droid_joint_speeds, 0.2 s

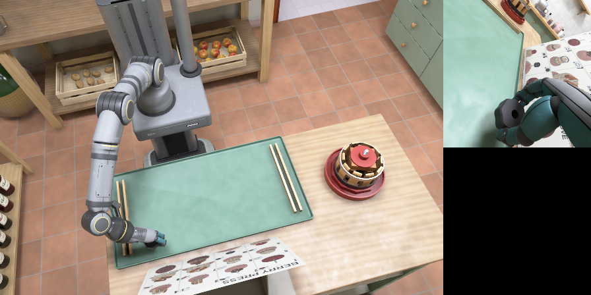R joints 22 59 -1 60 41 69 -111, 575 -96 65, 1 1 -100, 34 94 1, 41, tips 13 11 104, 20 65 105, 5 65 105. Torso joints 585. Base. Camera 942 95 1128, -51 8 -85, 24 97 -5

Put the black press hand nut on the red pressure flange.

[0.00, 0.00, 0.00, 0.00, 0.00, 0.00, 0.00, 0.67, 0.000, 0.000, 0.000, 0.000, 0.000, 0.000, 0.000, 0.000, 0.000, 0.000, 0.000, 0.185, 0.00]
